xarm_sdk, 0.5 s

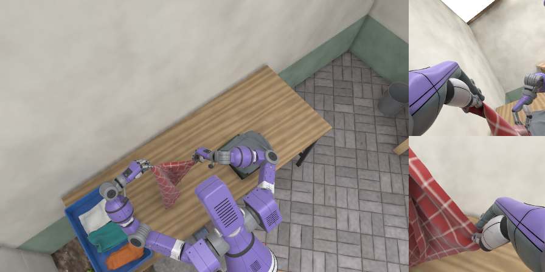R 509 -97 301, 14 48 -87, 99 0 15, 0, tips 16 49 121, 21 56 126, 3 51 124, -13 49 122. L 532 146 560, 3 -70 -71, -19 69 -70, 0, tips 13 -47 124, 22 -55 127, 1 -52 126, -13 -47 122. Base. Camera -80 186 1983, 37 -22 -90, -60 -80 -5
right.set_servo_cartesian([508.7, -96.8, 300.7, 170.0, -28.3, 94.7])
right.set_gripper_position(0)
right.move_thumb(15.9, 48.7, 121.0)
right.move_index(20.5, 56.4, 125.7)
right.move_middle(3.3, 51.4, 123.9)
right.move_ring(-12.5, 49.3, 121.8)
left.set_servo_cartesian([531.6, 146.0, 559.8, -135.5, -6.6, -170.9])
left.set_gripper_position(0)
left.move_thumb(13.3, -47.4, 124.2)
left.move_index(22.1, -54.9, 126.9)
left.move_middle(1.1, -51.8, 125.5)
left.move_ring(-12.9, -47.1, 121.8)
base.move(0.0, 0.0, 0.0)

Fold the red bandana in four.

right.set_servo_cartesian([551.0, -128.8, 350.4, 167.0, -22.2, 95.3])
right.move_thumb(19.9, 75.7, 104.2)
right.move_index(19.5, 32.3, 113.6)
right.move_middle(4.9, 44.3, 118.9)
right.move_ring(-12.5, 49.2, 121.8)
left.set_servo_cartesian([569.6, 163.0, 556.0, -140.2, -7.0, -156.2])
left.move_thumb(20.8, -87.7, 100.7)
left.move_index(18.5, -27.0, 113.1)
left.move_middle(4.9, -39.4, 118.3)
base.move(0.1, 0.0, 0.0)
